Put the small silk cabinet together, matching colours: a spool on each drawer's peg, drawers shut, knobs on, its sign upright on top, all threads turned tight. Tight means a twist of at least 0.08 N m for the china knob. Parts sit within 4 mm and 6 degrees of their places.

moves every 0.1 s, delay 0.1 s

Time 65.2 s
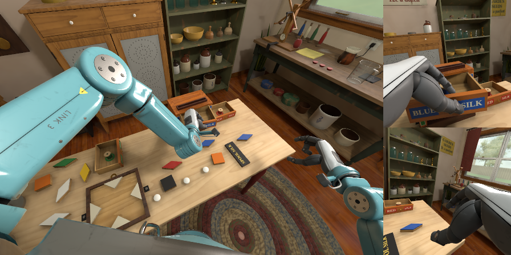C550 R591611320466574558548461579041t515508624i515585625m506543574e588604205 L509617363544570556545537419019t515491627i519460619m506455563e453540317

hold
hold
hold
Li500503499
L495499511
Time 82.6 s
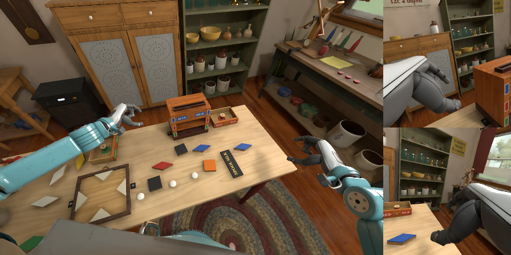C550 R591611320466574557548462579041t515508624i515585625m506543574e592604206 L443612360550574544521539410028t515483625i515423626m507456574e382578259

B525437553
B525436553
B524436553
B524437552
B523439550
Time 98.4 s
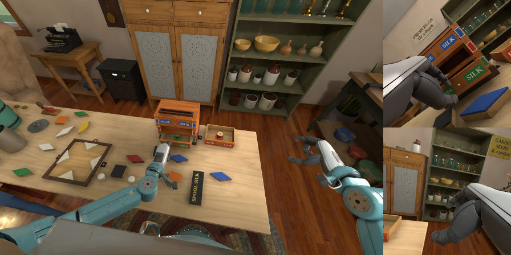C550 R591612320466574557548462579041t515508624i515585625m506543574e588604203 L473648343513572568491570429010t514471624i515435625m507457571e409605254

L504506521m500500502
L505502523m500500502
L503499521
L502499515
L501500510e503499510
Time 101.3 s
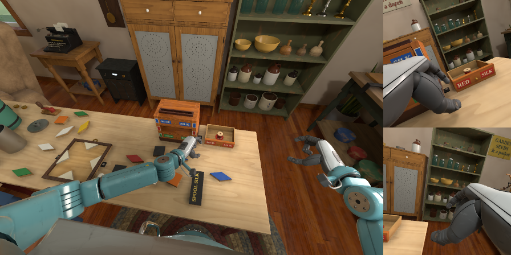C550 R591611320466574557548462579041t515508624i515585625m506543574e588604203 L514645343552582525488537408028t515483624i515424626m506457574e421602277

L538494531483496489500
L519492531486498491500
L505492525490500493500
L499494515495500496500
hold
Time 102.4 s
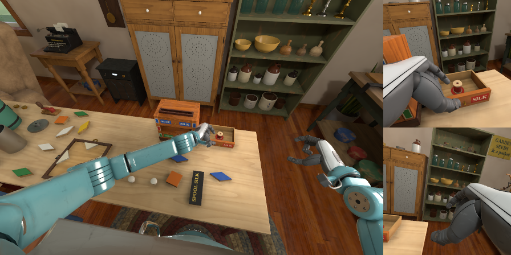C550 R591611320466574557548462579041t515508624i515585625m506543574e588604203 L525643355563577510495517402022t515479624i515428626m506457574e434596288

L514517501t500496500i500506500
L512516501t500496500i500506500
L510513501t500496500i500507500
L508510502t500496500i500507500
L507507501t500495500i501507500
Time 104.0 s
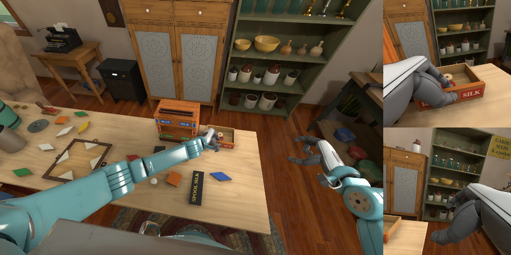C550 R591611320466574557548462579041t515508624i515585625m506543574e588604203 L533652356563577509495516401000t515467624i516446626m506457569e446597287

Lm500500497
Lm500500497
hold
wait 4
L500488501e492495506
L500475499500501499500e484493510
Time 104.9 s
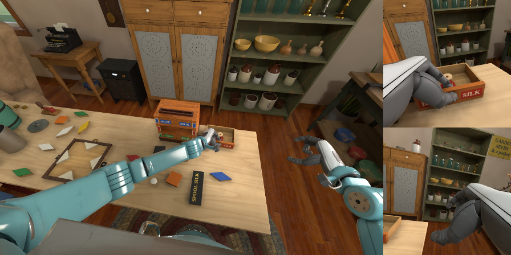C550 R591611320466574557548462579041t515508624i515585625m506543574e588604203 L533652356563577509495516401001t515467624i516446625m506457565e445597287

L499466488500504500500e475492510
L499465474499508500500t500493499i501508498m500499499e469493508
L499473457498513501500t501492498i502509497e466494504
L498486444498516501500t501491498i502511496m500499498e467496501
L498492437498518501500t501490497i502512495e470495499
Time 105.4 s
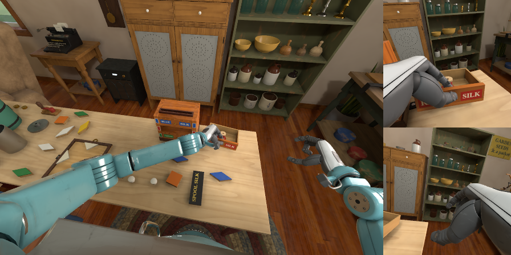C550 R591612320465574557548462579041t515508624i515585625m506543574e588604203 L532637343563578499481514403001t516466624i517445626m506456565e429594290

L498493437497519501500t501488496i502513495e474494500
L499493437497519501500e479493501
L496495441496516501500i502513495e482494501
L487498460494507502500i502514495m500500499
L476501482492496504500
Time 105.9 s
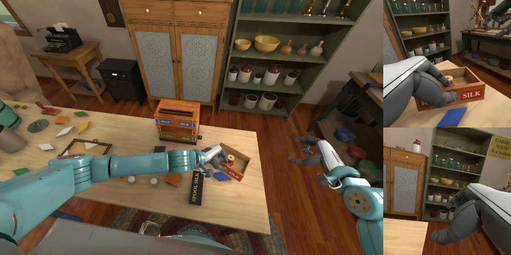C550 R591611320465574557548462579041t515508624i515585625m506543574e588604203 L530633310558578477454508412000t516466624i517446626m506455563e418591290

L460499503493486504500
L447495516494480502500
L440491520496479501500e457488481
L439489519497480501500e458483483
L440488518497480501500e460481482
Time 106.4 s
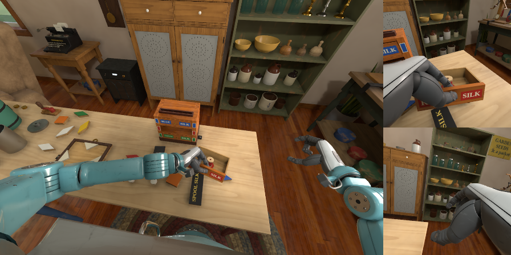C550 R591611320466574557548462579041t515508624i515585625m506543574e588604203 L506631315560579486480497402000t516466624i517446626m506455563e399587281

L441489517497480501500e463479481
L446489518498482501500e469478484
L454491519498485501500e476480489
L473494521499490501500e489487498
L490497521
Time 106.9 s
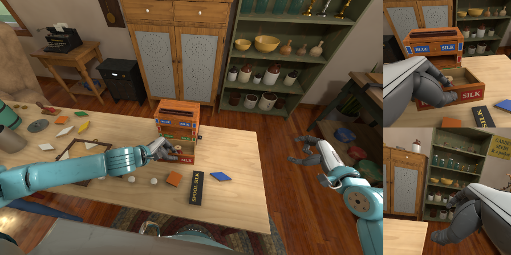C550 R591611320466574557548462579041t515508624i515585625m506543574e588604203 L478626325561580501512492401000t516466624i517446626m506455563e384577274

L499499514500499500500
hold
hold
hold
L500500501508498499500
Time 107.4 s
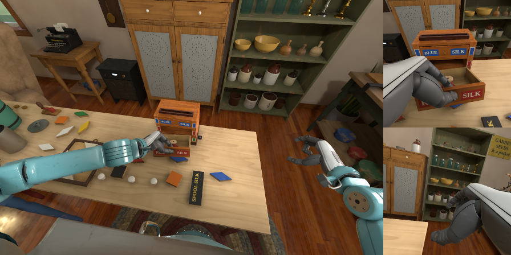C550 R591612320466574557548462579041t515508624i515585625m506543574e588604203 L477626330560580502514492401000t516466624i517446626m506455563e385577276

L500500503514496497500
L501500505511497497500
L502499508
L502498508
L501495504
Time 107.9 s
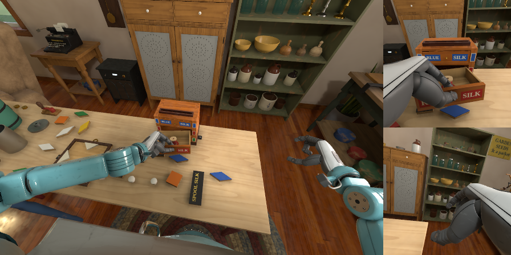C550 R591612320466574557548462579041t515508624i515585625m506543574e588604203 L478625333563577515518505402000t516466624i517446626m506455563e386581272

L501493501
L502494500501500500500
L504499501504500500500
L504505502508500500500
L504511502511501500500
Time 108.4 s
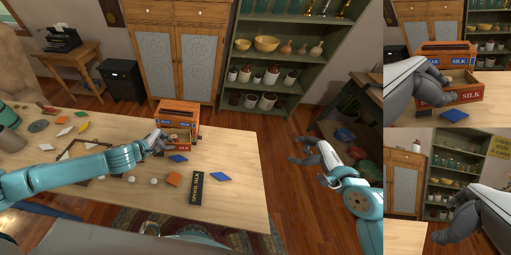C550 R591612320466574557548462579041t515508624i515585625m506543574e588604203 L479624334562576518518508402000t516466624i517446626m506455563e387583272

L503513501513502500500
L501511501510505500500
L497508503506508500500
L494505505504510499500e492491502
L494505505504511499500e492490503
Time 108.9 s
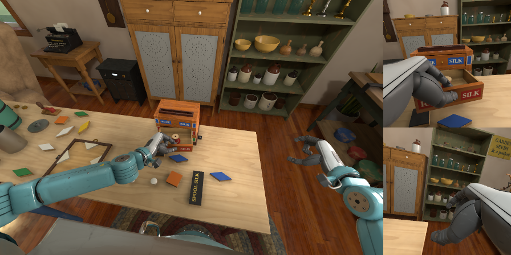C550 R591612320466574557548462579041t515508624i515585625m506543574e588604203 L479629335565572524509524403000t517466624i517446626m506455563e387585268

L493504508503514500500
L491503510502515500500
L493501509501510500500
L497501505501503500500
L500500502
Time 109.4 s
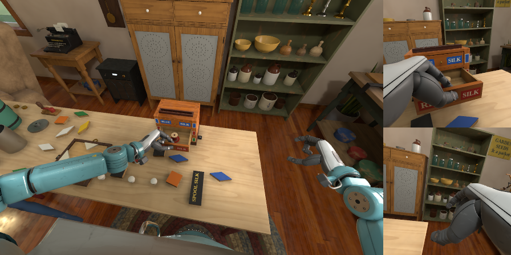C550 R591611320466574557548462579041t515508624i515585625m506543574e588604203 L476631339569571513490528405000t517466624i517446626m506455563e384580271

L500500501500499500500
hold
hold
L501499506501495499500
L502499512502491499500
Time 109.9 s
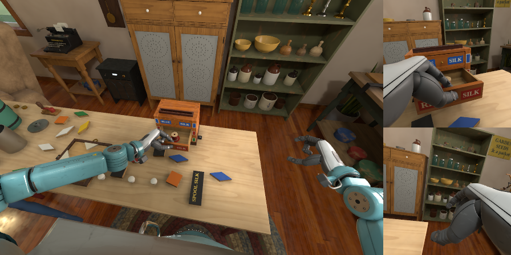C550 R591612320466574557548462579041t515508624i515585625m506543574e588604203 L476631340569571515491528405000t517466624i517446626m506455563e385581270

L503500516505492498500
L503500517508496498500
L503501516509498498500
L502501515509499499500
L501501509507499499500
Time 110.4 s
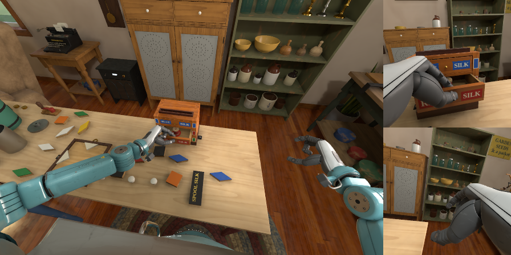C550 R591612320466574557548462579041t515508624i515585625m506543574e588604203 L478631348569566529501539408001t517466624i517446626m506455563e393591267

hold
hold
hold
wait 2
L500498500
hold
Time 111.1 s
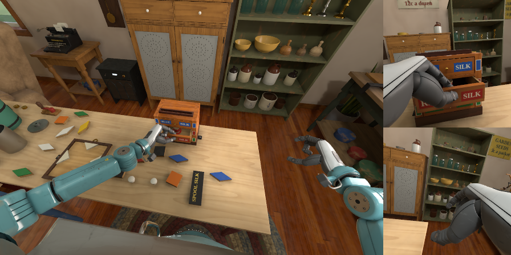C550 R591612320466574557548462579041t515508624i515585625m506543574e588604203 L478631350569564532502543410001t517466624i517446626m506455563e394593265

Lt499488496
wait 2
L500499500500500500500t499494498i501507497
L500499501t500500501i500501500
Lt500501500i500499500
L500498501t500501500i500499500
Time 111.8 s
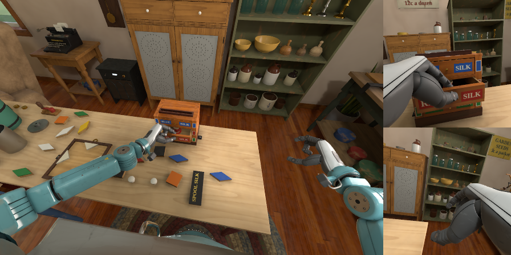C550 R591612320466574557548462579041t515508624i515585625m506543574e588604203 L478631350569565532502542409004t517468625i517444627m506455562e394593266

L500490498501500501500t500501499i500498499
L499483494503499504500t500502500i500497500e487486507
L497488490507496511500t500506500i499491500m500501504e489489503
L496498487510492518500t499504500i499493499
L496505485513490522500t499501500i499495499m500501508
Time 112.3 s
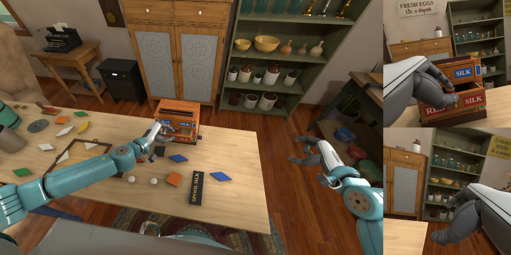C550 R591611320466574557548462579041t515508624i515585625m506543574e588604203 L476626347557571542500551414011t517473624i516437626m506456565e390589267

L496507484514490524500t499498500i499499500
L496508486514490522500
L498510489512491520500m500500502
L500515494510493516500m500500502e516514495
L501518500508495512500m500500502
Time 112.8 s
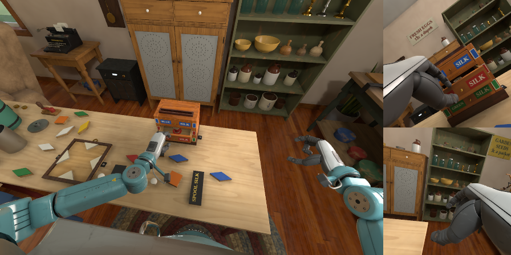C550 R591611320466574557548462579041t515508624i515585625m506543574e588604203 L473631342521573565491568427010t516471624i515436626m506457572e397597262

L503515509505497508500m500500502
L504509516502498505500
L504504522501499502500
L504502524
L503500520t499500500
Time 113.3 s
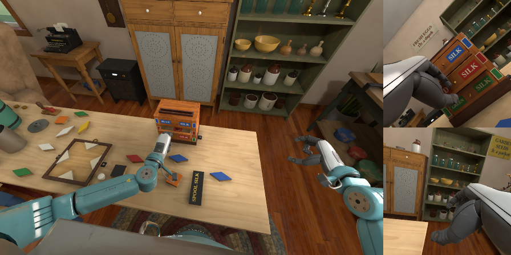C550 R591611320466574557548462579041t515508624i515585625m506543574e588604203 L475636351512571570488571430009t516471624i515436626m506457574e404600265

L502500513
L502499509
L502500508
L501500505i499499499
L500500502
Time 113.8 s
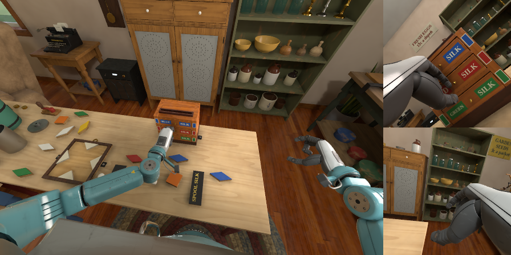C550 R591611320466574557548462579041t515508624i515585625m506543574e588604203 L476636356512571569488571430009t515471624i515437625m506457574e406600268

Li499498500
hold
Li499497501
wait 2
L499501501
Li499497501
hold
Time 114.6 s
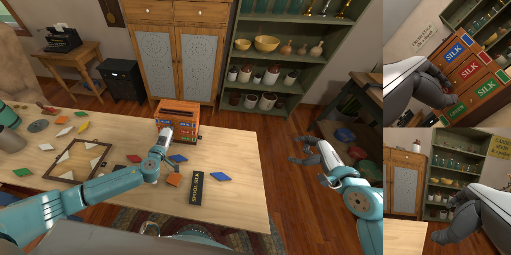C550 R591611320466574557548462579041t515508624i515585625m506543574e588604203 L476636356513571569488571430009t515471624i515437625m506457574e406600268

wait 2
L498495490t500506500i499490500
L493490480499498500500t500511500i500483500e487496491
L479490476497491496500t500516500i500483499e482495486
L463493479494484492500t500516500i500486500
L452499488491479489500
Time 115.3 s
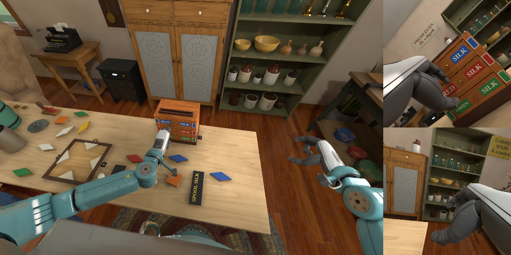C550 R591611320466574557548462579041t515508624i515585625m506543574e588604203 L469633348509573568496569427031t515483624i515419625m506457574e399598262

L447503495490475487500i500497500
L445506496489474487500e489495487
L444508492489474487500e487494489
L444509486489473487500e487493487
L446510481488473488500e487493485
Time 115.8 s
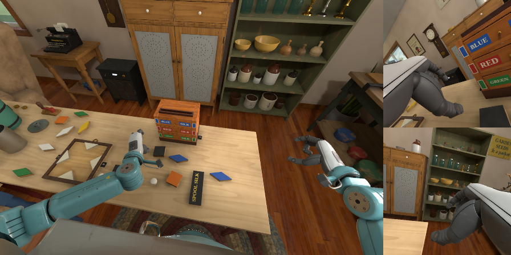C550 R591611320465574557548462579041t515508624i515585625m506543574e588604203 L441635343500583555544549425041t515492624i515414625m506457574e392595254

L448510475488473488500e486491484
L449511470487474488500
L450511465487474487500
L453510462488474488500
L458508461488476489500e484483481
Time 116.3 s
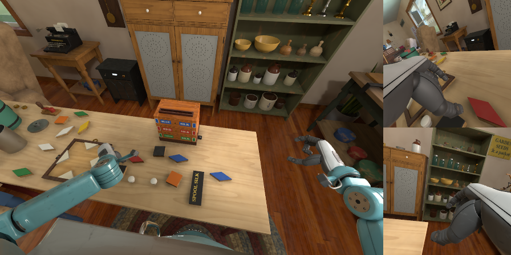C550 R591611320465574557548462579041t515508624i515585625m506543574e588604203 L413641327500594534583519448041t515492624i515414625m506457574e383588244

L464507463489479490500e485482483
L473505471491483493500e489486486
L482504479494488495500e493491490
L490502489497494498500
L497501497499498499500
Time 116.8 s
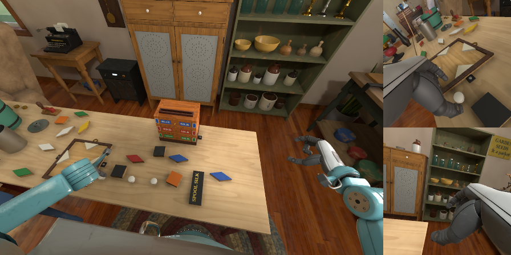C550 R591612320466574557548462579041t515508624i515585625m506543574e588604203 L399644311505598520597500475041t515492624i515414625m506457574e378582238

hold
L500500500
hold
hold
L500506502t500496500i500503500
L501512503t500494500i500505500
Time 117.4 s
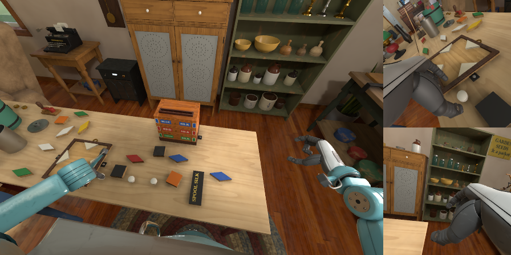C550 R591611320466574557548462579041t515508624i515585625m506543574e588604203 L398645311505598520597500476040t515491624i515415625m506457574e378582238

L501517504i500505500
L501519504t500496500i500505500
L501517503t500497500i500505500
L501514503t500497500i500505500
L500511502t500497500i500505500
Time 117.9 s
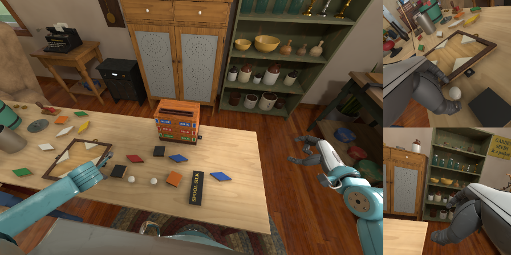C550 R591611320466574557548462579041t515508624i515585625m506543574e588604203 L399653313505598520597500476030t515484624i515423625m506457574e382587238

L500509502t500496500i500505500
L501505501i500505500
L500502500t500496500i500505500
L500500500500500501500t500496500i500505500
Lt500496500i500505500
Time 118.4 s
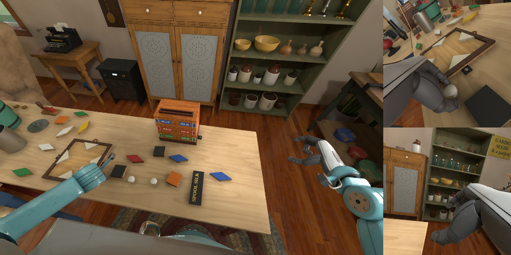C550 R591611320466574557548462579041t515508624i515585625m506543574e588604203 L399656313505598520597500476021t515479624i515430625m506457574e383588239

L500500500t500496500i500505500
Lt500496500i500505500
Lt500496500i500505500
Lt500496500i500506500
Lt500499500i500502500
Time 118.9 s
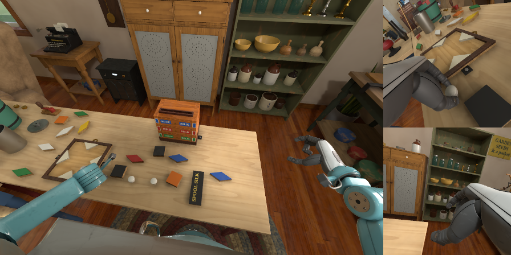C550 R591611320466574557548462579041t515508624i515585625m506543574e588604203 L399656313505598520597501476013t515475625i515436626m506457574e383589239

Lt501495499i501505498
Lt501491498i502508497m500500497
Lt501489497i502510497
Lm500500497
Lt501489497i501510497m500500497
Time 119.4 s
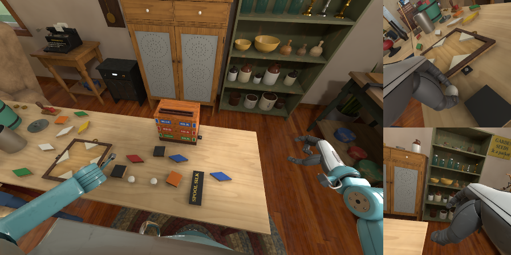C550 R591611320466574557548462579041t515508624i515585625m506543574e588604203 L399656313504598520597501475012t515473624i516437625m507457571e383589239

Lm500500497
Lm500500497
hold
L500498500m500500497
L501488500e494493502
L503476503500502501500
